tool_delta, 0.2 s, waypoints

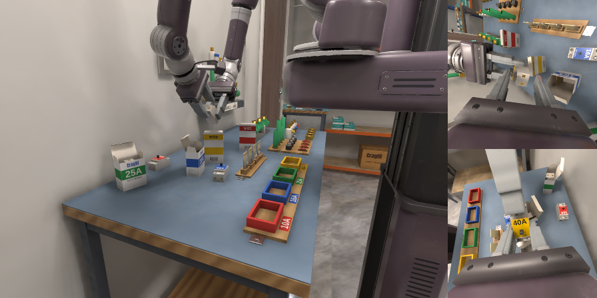R -36 96 743, -28 70 -66, -92 0 39, 31. L -53 67 700, 30 68 67, -26 73 -63, 50. Base. Camera 1121, 0 28 96, 100 0 0

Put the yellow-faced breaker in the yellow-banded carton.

R500500500500500500495 L501500503500500500500 B500500500
